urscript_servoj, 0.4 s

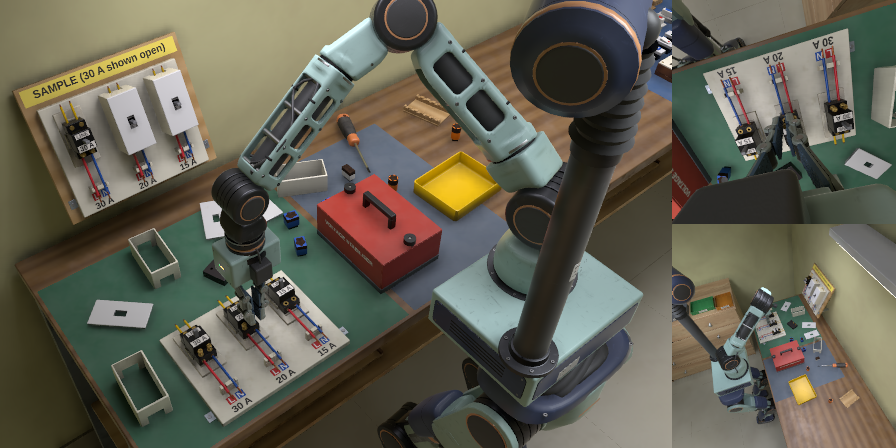R joints -14 47 52 108 -48 50 -90, 316 378 885, 0 0 -100, 0 100 0, 7. Torso joints 365. Base. Camera -398 763 1920, 55 -44 -71, -62 -79 1
servoj([-0.2467, 0.8181, 0.9015, 1.8766, -0.8379, 0.8783, -1.5655])
rq_move(241)
set_torso([0.365])
set_base([0.000, 0.000, 0.0000])

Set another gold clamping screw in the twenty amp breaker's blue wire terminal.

servoj([-0.2549, 0.8297, 0.8882, 1.8778, -0.8502, 0.8653, -1.5580])
rq_move(254)
set_base([0.000, 0.000, -0.0001])
